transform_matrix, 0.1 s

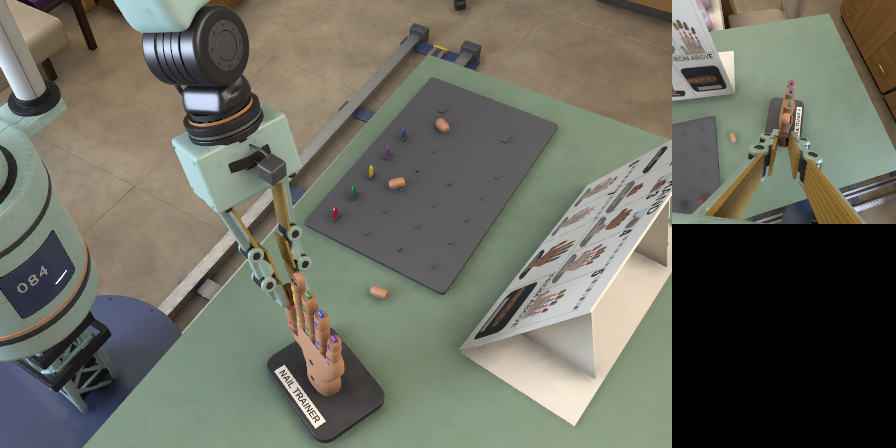R 593 117 185, 32 -12 -94, -37 -93 -1, 19. Base. Camera 972 -275 968, -37 51 -78, 84 55 -5
matrix: 0.872 -0.369 0.321 0.593 -0.351 -0.929 -0.115 0.117 0.341 -0.012 -0.940 0.185; gripper: 0.019
base: 0.000 0.000 0.000

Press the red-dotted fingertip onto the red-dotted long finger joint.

matrix: 0.873 -0.369 0.320 0.593 -0.350 -0.930 -0.116 0.117 0.340 -0.011 -0.940 0.179; gripper: 0.010
